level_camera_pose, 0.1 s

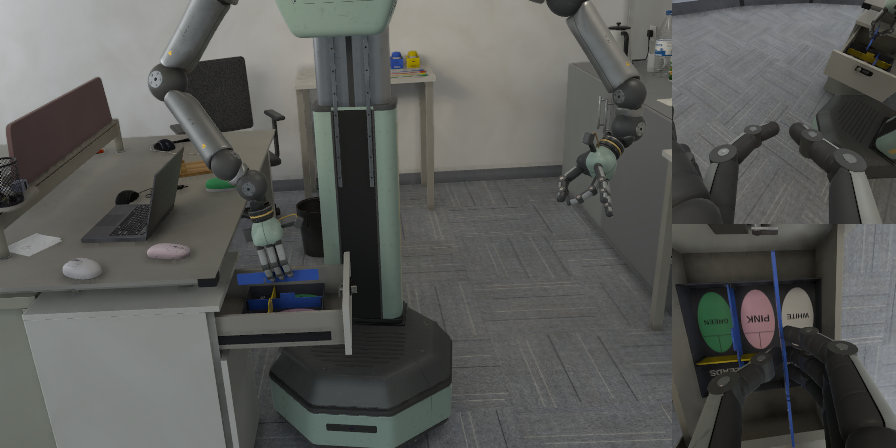R -188 762 1577, 22 97 -11, -1 -11 -99, 0, tips 0 -8 144, 23 6 146, 0 6 147, -23 6 146. L 503 586 1523, -71 57 -42, -51 0 86, 10, tips 0 15 145, 23 -102 129, 0 -12 147, -23 -101 131. Base. Camera 912, -2 38 93, 100 6 0
R453691644522597489499489401000t500500500i500500500m500500500r500500500 L626646631429557458449500586010t500500500i500500500m500500500r500500500 B500500500

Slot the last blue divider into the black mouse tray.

R453700643521597487496488401000t500522487i500488495m500486493r500489495 Lr500498498
